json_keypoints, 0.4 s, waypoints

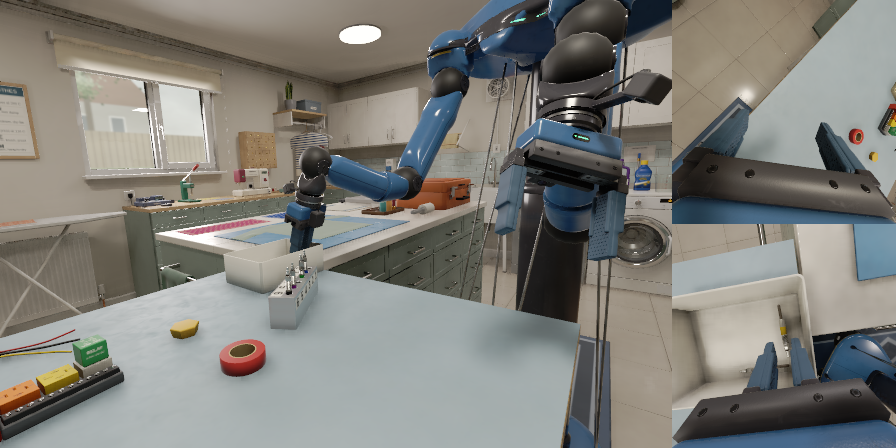R 618 -88 58, 17 -26 -95, -82 -57 0, 22. L 443 459 175, 42 27 -87, 87 -39 30, 94. Camera 775 722 256, -30 -94 -17, -95 31 -4
{"right": {"points": [597.1, -57.0, 172.4, 635.1, -76.0, 58.3, 600.5, -99.8, 58.4]}, "left": {"points": [393.1, 426.7, 278.9, 492.8, 436.6, 191.6, 393.5, 481.2, 157.7]}}

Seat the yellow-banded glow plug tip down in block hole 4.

{"right": {"points": [595.6, -57.9, 141.3, 632.5, -77.3, 27.3, 602.2, -98.6, 27.1]}, "left": {"points": [391.9, 426.8, 279.2, 491.7, 436.8, 192.1, 392.4, 481.3, 158.0]}}
